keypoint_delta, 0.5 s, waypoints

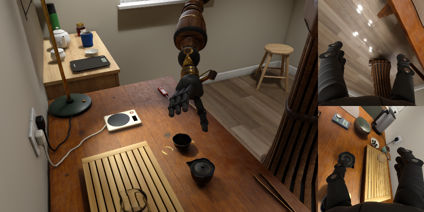R 87 418 573, -3 44 -90, -64 -70 -32, 120, tips 0 -68 146, 23 69 147, 0 69 147, -23 69 147. L 652 532 143, 0 100 0, -92 0 39, 126, tips 0 76 145, 23 -74 147, 0 -74 147, -23 -74 147. Camera 628, -1 54 84, 100 3 0

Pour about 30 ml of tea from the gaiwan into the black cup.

R550530484431447441377523598t500503501i500498500m500498500r500498500 L500501499
